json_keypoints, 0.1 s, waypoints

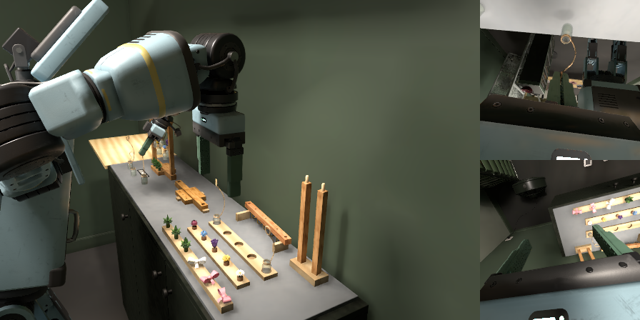R 310 -523 370, 0 1 -100, 1 100 1, 110. L 381 293 189, -56 10 -82, -19 -98 0, 2. Base. Camera 46 -1070 602, 47 83 -31, 87 -49 1
{"right": {"points": [309.8, -523.2, 489.8, 309.5, -587.6, 369.5, 310.5, -457.6, 370.2]}, "left": {"points": [448.3, 280.5, 287.8, 378.8, 282.0, 189.3, 383.0, 304.1, 189.2]}, "base": [0.0, 0.0, 0.000]}

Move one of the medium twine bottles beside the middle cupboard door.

{"right": {"points": [309.4, -522.3, 490.4, 309.4, -587.3, 370.4, 309.4, -457.3, 370.4]}, "left": {"points": [446.4, 289.5, 286.9, 377.5, 282.2, 188.4, 378.4, 302.2, 188.3]}, "base": [0.3, -0.4, 0.000]}
